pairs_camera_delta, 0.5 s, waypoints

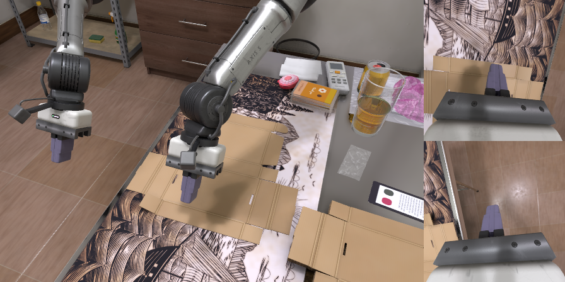R -316 30 731, -18 96 22, -94 -24 25, 0. L -42 100 658, -18 96 22, -94 -24 25, 0. Base. Camera 605, 0 -72 -70

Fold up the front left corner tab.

R: position x=+1 y=+0 z=+0 grip=+1 | L: position x=+1 y=+0 z=+0 grip=+1 | base forward=+2 left=+118 turn_left=+1.6
